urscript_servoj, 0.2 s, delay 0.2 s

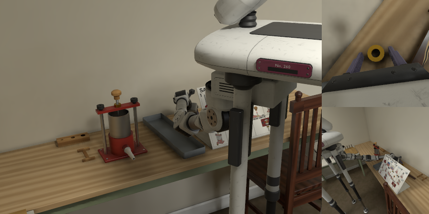R joints 28 58 45 44 129 52 22, 768 -605 18, 19 -65 -74, -96 -28 -1, 72. Torso joints 666. Base. Camera -316 1080 894, 56 -73 -38, -81 -59 -5
servoj([0.4838, 1.0152, 0.7805, 0.7662, 2.2560, 0.9058, 0.3761])
rq_move(88)
set_torso([0.666])
set_base([0.000, 0.000, 0.0000])

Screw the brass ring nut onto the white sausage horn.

servoj([0.4834, 1.0149, 0.7807, 0.7672, 2.2568, 0.9061, 0.3751])
rq_move(177)
